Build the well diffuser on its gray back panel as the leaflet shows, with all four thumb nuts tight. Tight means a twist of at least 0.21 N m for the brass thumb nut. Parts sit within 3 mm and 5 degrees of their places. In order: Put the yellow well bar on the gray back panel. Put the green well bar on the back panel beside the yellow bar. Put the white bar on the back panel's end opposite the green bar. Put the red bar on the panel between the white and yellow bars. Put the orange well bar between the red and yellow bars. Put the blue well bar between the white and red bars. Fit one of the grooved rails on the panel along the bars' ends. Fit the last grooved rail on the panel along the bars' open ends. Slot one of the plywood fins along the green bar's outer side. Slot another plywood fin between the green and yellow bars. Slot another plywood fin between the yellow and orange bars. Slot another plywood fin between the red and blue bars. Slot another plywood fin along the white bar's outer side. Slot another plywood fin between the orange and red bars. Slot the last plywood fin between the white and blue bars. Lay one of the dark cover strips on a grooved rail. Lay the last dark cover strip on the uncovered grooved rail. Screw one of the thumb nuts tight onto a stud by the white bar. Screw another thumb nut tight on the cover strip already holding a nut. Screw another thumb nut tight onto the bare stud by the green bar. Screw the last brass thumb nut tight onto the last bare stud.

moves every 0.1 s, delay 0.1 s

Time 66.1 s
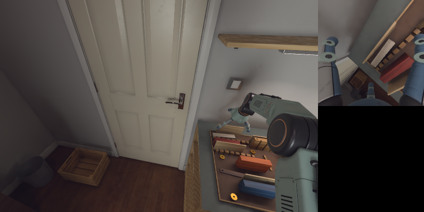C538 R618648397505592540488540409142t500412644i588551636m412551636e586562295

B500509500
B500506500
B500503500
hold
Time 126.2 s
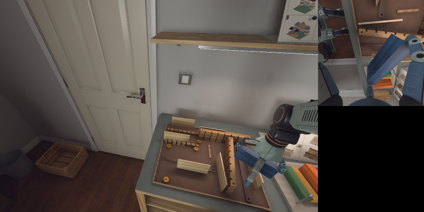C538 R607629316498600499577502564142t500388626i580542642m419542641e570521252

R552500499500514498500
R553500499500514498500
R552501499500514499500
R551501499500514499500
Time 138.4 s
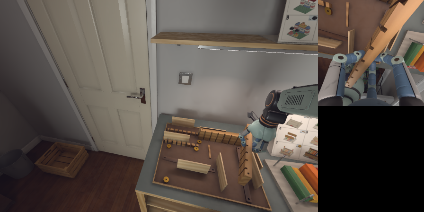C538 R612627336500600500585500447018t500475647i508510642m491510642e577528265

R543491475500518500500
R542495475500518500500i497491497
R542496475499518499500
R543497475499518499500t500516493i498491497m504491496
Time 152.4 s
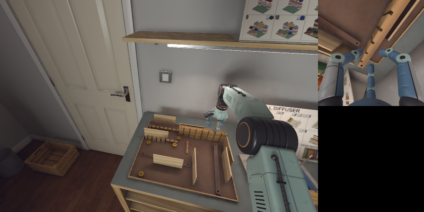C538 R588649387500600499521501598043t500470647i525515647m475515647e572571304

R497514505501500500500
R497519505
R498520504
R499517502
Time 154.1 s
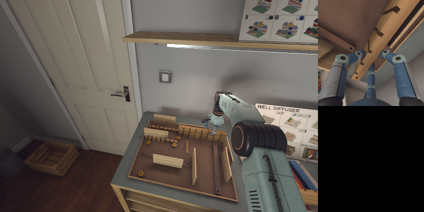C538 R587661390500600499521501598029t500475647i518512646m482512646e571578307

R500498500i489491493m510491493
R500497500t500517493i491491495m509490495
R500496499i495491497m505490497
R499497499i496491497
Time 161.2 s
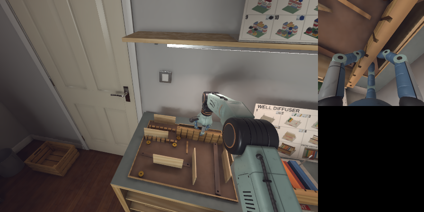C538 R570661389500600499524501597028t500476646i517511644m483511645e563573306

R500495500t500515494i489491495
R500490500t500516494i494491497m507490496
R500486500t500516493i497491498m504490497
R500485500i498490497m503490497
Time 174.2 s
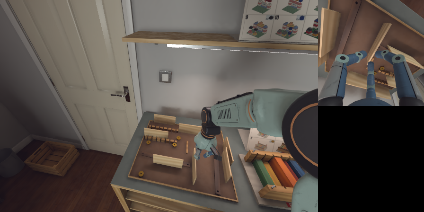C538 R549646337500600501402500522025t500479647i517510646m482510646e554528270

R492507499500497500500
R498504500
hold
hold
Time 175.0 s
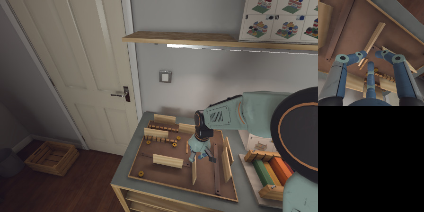C538 R547651337500600500402500520025t500479647i517510646m482510646e553529271

R501519500500500501500
R501520500
R501516500
R500511500
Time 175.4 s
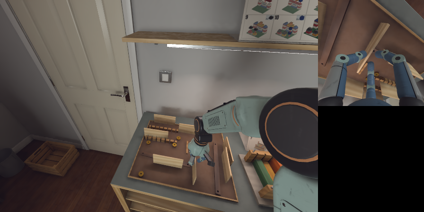C538 R547658337499600500402499520025t500479647i517510646m482510646e553533276

R500508500
R500506500
R500503500
hold
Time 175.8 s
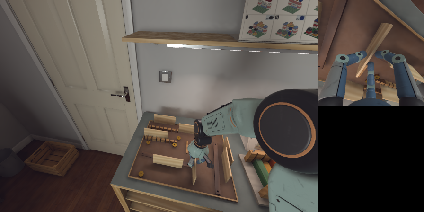C538 R547660337499600500402499520025t500479647i517510646m482510646e553534277

hold
Rt500506500i496498500m504498500
R500500500499500500500
Rt500506500i496498500m504498500
R500500500500500500500t500506500i496497500m504498500
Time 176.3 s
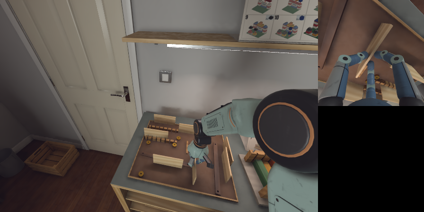C538 R547660337499600500402499520016t500485647i514508647m485508647e553534277

Rt500506500i496497500m504498500
Rt500506500i496497500m504498500
Rt500500499i500500499m505497500
Rm505496500
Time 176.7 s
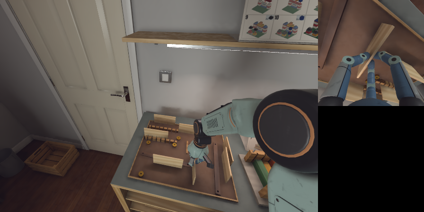C538 R547660337499600500402499520010t500488648i512507647m488508647e553534277

Ri501500499m505496499
Rm506496499
Rt500503499i499499500m503497498
Rt500506498i495497498m506495496
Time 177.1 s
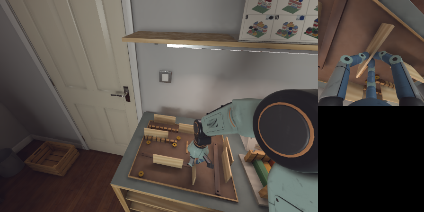C538 R547660337499600500402499520009t500486647i512507646m493506648e553534277

Rt500509496i491495495m509493493
Rt500510495i491494495m510493493
R500499500t500510495m509492494
R500495500t500510495i495495497
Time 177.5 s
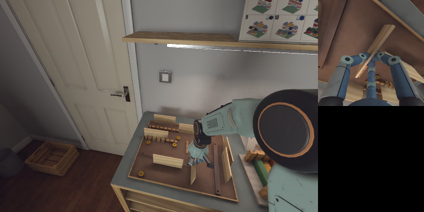C538 R547660337499600500402499520003t500488647i508506644m495505646e553534277

R500491500m508492495
R501485500
R504480499
R516478497
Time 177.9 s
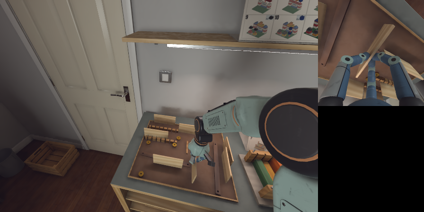C538 R549653336499600500402499519003t500488647i508506645m496505646e554531273

R528478496500499499500m507491494
R538478495
R543478494499499499500
R546478494
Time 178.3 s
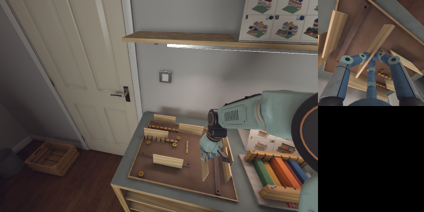C538 R564644334500600500402500518003t500488647i508505645m496505646e559527267

R546478494500499498500m506491495
R547479494500499498500
R547479494500499498500
R546479494499499498500
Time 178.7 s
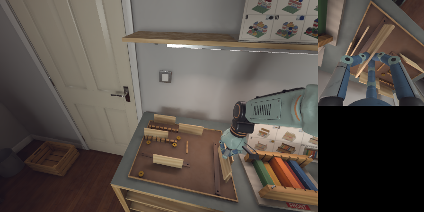C538 R584635332501600500401501517003t500488647i508505644m495505646e565524261

R546479494499499498500
R547480494499499498500t500511495i496495498
R548481493500499498500
R548484493500499498500
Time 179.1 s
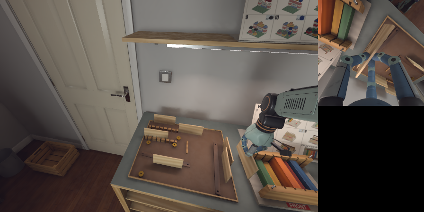C538 R608625329503600500401503515003t500488647i508505645m495505646e571524258

R547488494m505490495
R543496495499499499500
R537505495499499498500
R526515497500499498500
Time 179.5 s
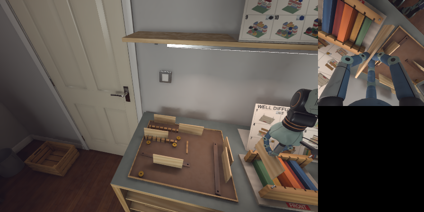C538 R624624327505600499401505514003t500488647i508505645m495504646e578526260

R514521498
R505517499
R501512500
Rt500512494i497495498
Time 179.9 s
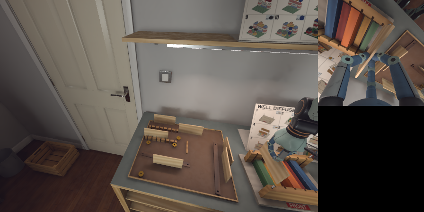C538 R628631326505600499401505513003t500488647i508505645m495504646e581529263

hold
R500500500
hold
hold
hold
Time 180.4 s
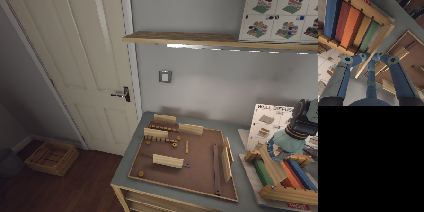C538 R628632326506600499401506513003t500488647i508505645m495504646e581529263

R500505500499499500500
R500511499498498499500
R500512500499498499500
R500509500
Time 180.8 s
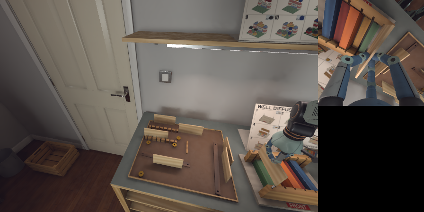C538 R628635326506600498401507511003t500488647i508505645m495504646e581530264

R500506500
R500505500
R500505500
R500505500i498495498m504491496
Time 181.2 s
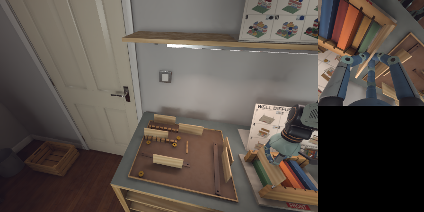C538 R628638326506600498401507511003t500488647i508505645m495504646e582531265

hold
R500501500
hold
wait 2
R500507500
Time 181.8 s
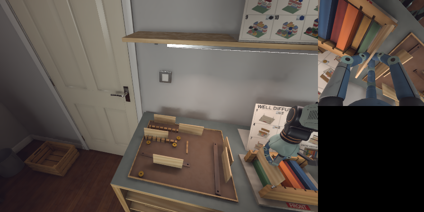C538 R628639326506600498401507511003t500488647i508505645m495504646e582531266

R500514500
R500521500
R500525500
R500526500
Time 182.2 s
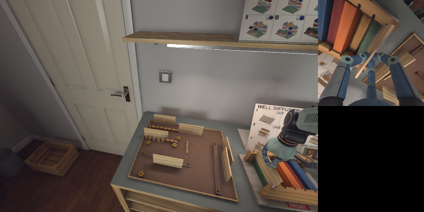C538 R628646326506600498401507511003t500488647i508505645m495504646e584534269

R500524500
R500518500
R500512500
R500508500
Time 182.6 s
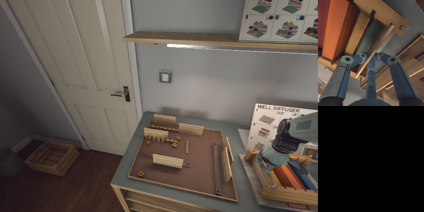C538 R628656326506600498401507511003t500488647i508505645m495504646e587537272

R500506500
hold
R500502500
hold
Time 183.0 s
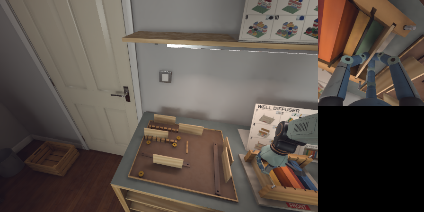C538 R628657326507600498401507511003t500487647i508505645m495504646e587538273

hold
Rt499512494i499494498
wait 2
Rt500506497i499497499m502496498
Rt500501500i499500500m500500501
Rt500498500i502501500m498501500
Rt500496500i504502500m496502500
Rt500494499i507503500m491504499
Ri507503501m490504500
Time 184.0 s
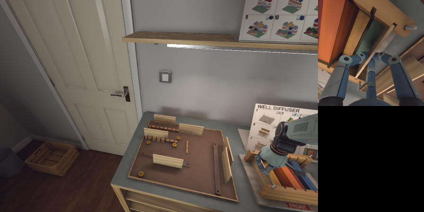C538 R628657326506600498401507511014t500482647i513507645m490507646e587538273

Rt500499499i503502501m493503500
Rt500501500i501501501m497501501
R500498500
R500494500
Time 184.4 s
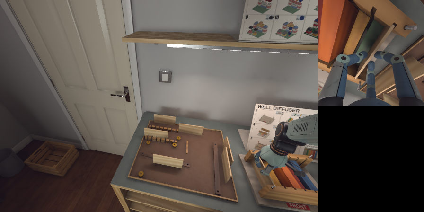C538 R628657326506600498401507511020t500482647i515509646m485509647e587538273

R500490500
R500487500
R500486500
R500485500
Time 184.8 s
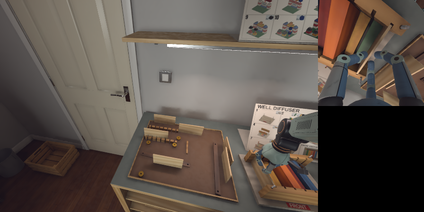C538 R628652326507600498401507511019t500482647i515509646m485509647e586536271

R500487500
R500494500
hold
hold
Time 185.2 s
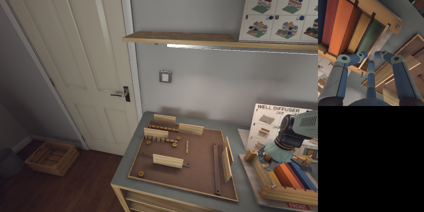C538 R628648326507600498401507511019t500482647i515509646m485509647e585534269

R491500501500497501500t500497500i503501500m497501500
R481500502499493501500
R472500504499490501500
R464500505500487501500
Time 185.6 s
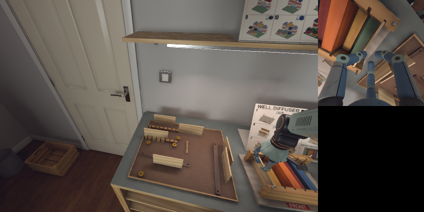C538 R621649327505600498400506501024t500480647i518510646m483510647e581533269

R457500506500484501500
R450500506499482501500
R447500507499481502500
R447500507499481502500
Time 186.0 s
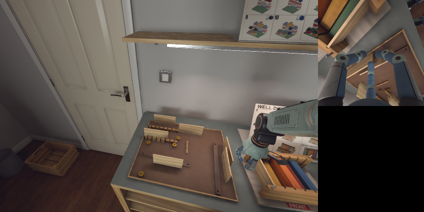C538 R597648330505600498404504471025t500479647i518510646m482510647e572530269

R448500507500481502500
R446500507500480502500
R447500507499480502500
R447500507499481502500
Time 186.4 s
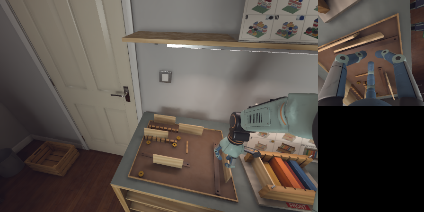C538 R576648333504600499415502447025t500479647i518510646m482510647e563528269

R447500507500481502500
R447500507500481502500
R446500507500480502500
R446500508500480502500
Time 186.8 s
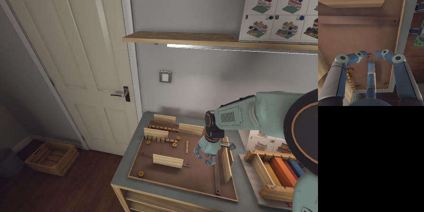C538 R552648336502600499435501424025t500479647i518510646m482510647e555529270

R446500508500480502500
R448500507500481502500
R449500507500482502500
R454500506500483502500
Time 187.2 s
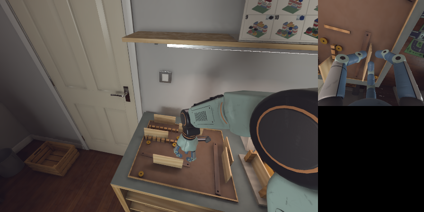C538 R526648339501600499463499407025t500479647i518510646m482510647e546531273

R462500505500486502500
R470500504500489502500
R478500503500492501500
R486500502501495501500
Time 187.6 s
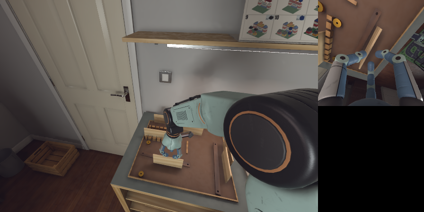C538 R515648341499600499477499403025t500479647i518510646m482510647e540534275

hold
R499500500
R500500501500500500500
hold
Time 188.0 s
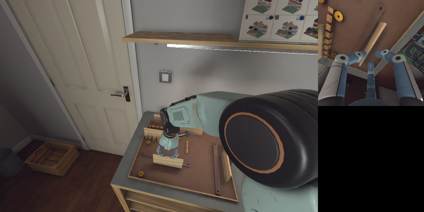C538 R513648341499600500479499402025t500479647i518510646m482510647e539534276

hold
hold
R501507499
R501515499
R501519500500500499500
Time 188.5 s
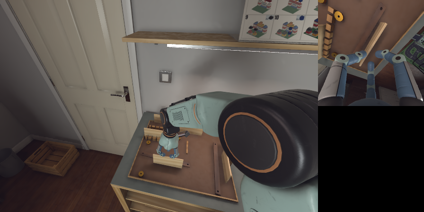C538 R513651341499600500479499402025t500479647i518510646m482510647e539535277

R501520500
R500516500
R500511500500500500500
R500508500
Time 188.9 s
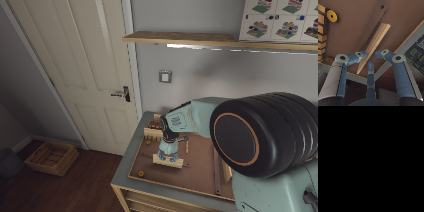C538 R514658341500600500479499402025t500479647i518510646m482510647e538538280

R500507500
hold
hold
hold
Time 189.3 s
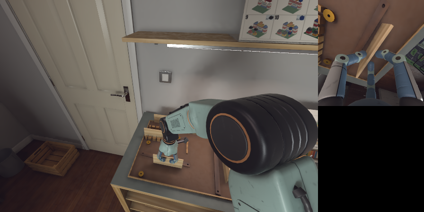C538 R514660341500600499479499402025t500479647i518510646m482510647e537539281

Rt500505500i496498500m505498500
hold
Rt500505500i496498500m505497500
Rt500505500i496498500m505497500
Rt500505500i496498500m505497500
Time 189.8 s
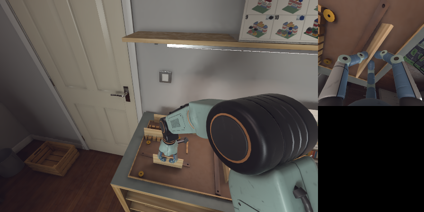C538 R514660341500600499479499402016t500484647i514508646m487508647e537539281

Rt500505500i496498500m505497500
Rt500501500i496498500m505497500
Rt500500499i500499500m506496499
Ri501500500m506495499
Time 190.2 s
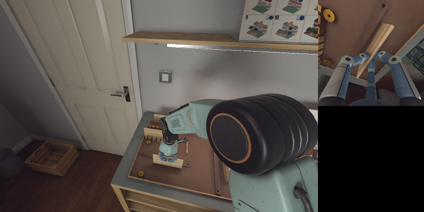C538 R514660341500600499479499402008t500486647i511507647m492506648e537539281

Rt500506498i496497498m505496497
Rt500510496i491495495m508494494
Rt500512495i488493494m510493492
R500498500i491494495
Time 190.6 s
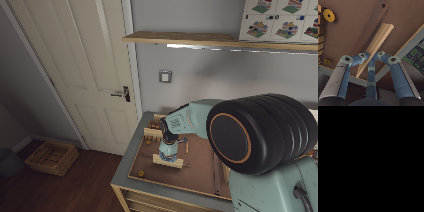C538 R514660341500600499479499402003t500488647i508505645m495505646e537539281

R500493500
R501487500m508492494
R503481499500501500500
R512480498500504500500
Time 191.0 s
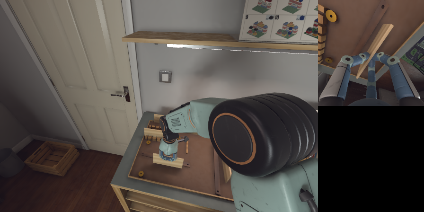C538 R514656341500600500479499402003t500488647i508505645m495505646e538537278

R526481496500509499500
R538484494499513499500
R546484494500516499500
R549485494500517499500
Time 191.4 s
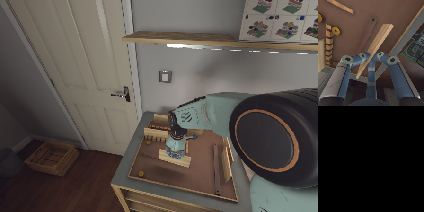C538 R527648339500600499464500407003t500488647i508505645m495505646e546531272

R550486493500517499500
R550487493500517499500i493494495m507492494
R551487493500517498500
R550487494499517498500
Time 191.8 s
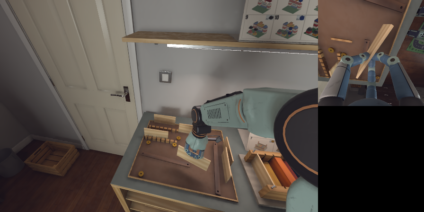C538 R552641336501600500438501422003t500488647i507505645m495505646e555526266

R550487494499517498500
R551487494500518498500
R551487493501518498500
R552487493500518498500t500511495i494494496m506492495
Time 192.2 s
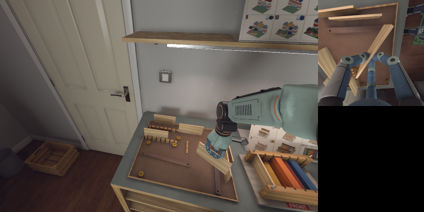C538 R572636333502600499421502439003t500488647i507505645m495505646e562524262

R551487493500517499500
R550487494500517498500
R550487493500517498500
R550487494501517498500
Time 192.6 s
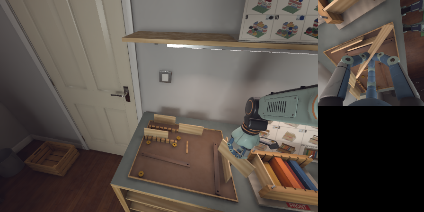C538 R594630330504600499408503462003t500488647i507505645m495505646e568524260

R550487493501518498500
R551488493500518498500
R552490493500518499500t499512494
R549495494501517499500
